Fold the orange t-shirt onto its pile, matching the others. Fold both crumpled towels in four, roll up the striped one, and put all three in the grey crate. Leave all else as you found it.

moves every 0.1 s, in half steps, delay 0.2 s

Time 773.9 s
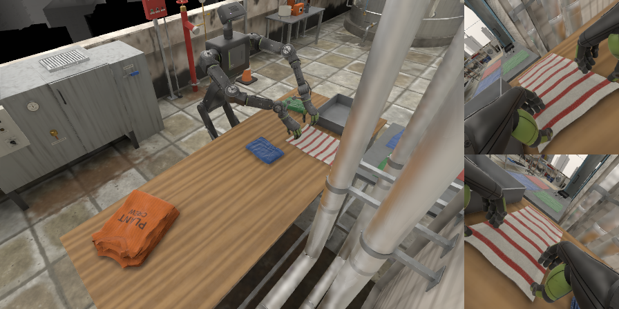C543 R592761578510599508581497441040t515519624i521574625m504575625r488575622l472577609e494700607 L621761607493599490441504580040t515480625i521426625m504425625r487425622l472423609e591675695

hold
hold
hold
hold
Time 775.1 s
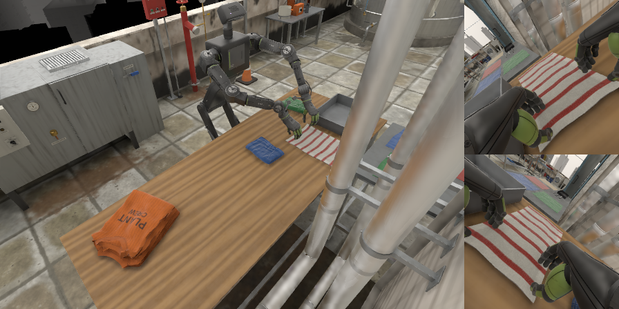C543 R592761579510599507580496441040t515519624i521574625m504575625r488575622l472577609e494700607 L622761608493599490441504580040t515480625i521426625m504425625r487425622l472423609e591676696

R501522504 L503522503e494540500
R501522504 L501522501e493542499
R501522504 L500522503e492540500
R500518503 L500516503e492532500
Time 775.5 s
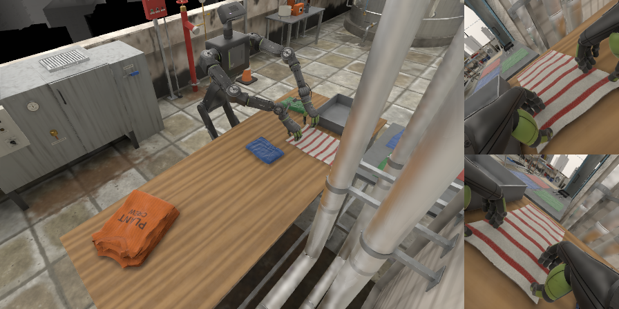C543 R593765579510599507580496441040t515519624i521574625m504575625r488575622l472577609e496701609 L623765608493599490441504580040t515480625i521426625m504425625r487425622l472423609e591681696

R500510503 L500510503e493526499
R497504503 L497504503
hold
hold
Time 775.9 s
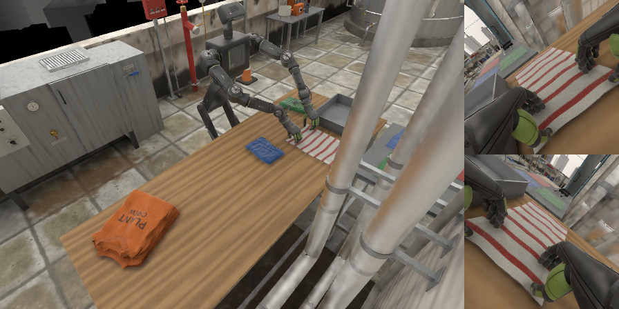C543 R594769579510599507580496441040t515519624i521574625m504575625r488575622l472577609e498703611 L624770608493599490441504580040t515480625i521426625m504425625r487425622l472423609e590687696

hold
hold
hold
L494496503
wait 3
R497502503 L497502503
